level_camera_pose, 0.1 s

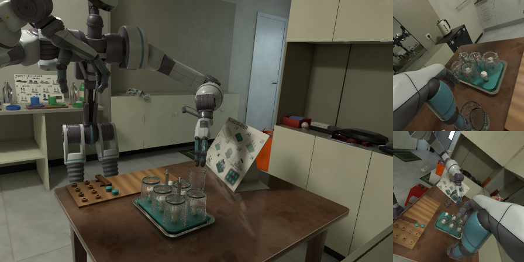R -350 105 891, 3 100 0, 84 -3 53, 83, tips 21 6 153, 33 109 155, 9 109 155. L 39 409 1164, 0 100 0, -4 0 100, 102, tips 21 4 154, 33 -119 155, 9 -119 155. Base. Camera 572, 2 24 97, 100 -7 0
R412526473503600500584497553083t500500500i500500500m500500500 L510602541500600500496500600102t500500500i500500500m500500500 B500500500

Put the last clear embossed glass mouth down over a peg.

R412526473503600500584497554083 L510604548500600501495499600102
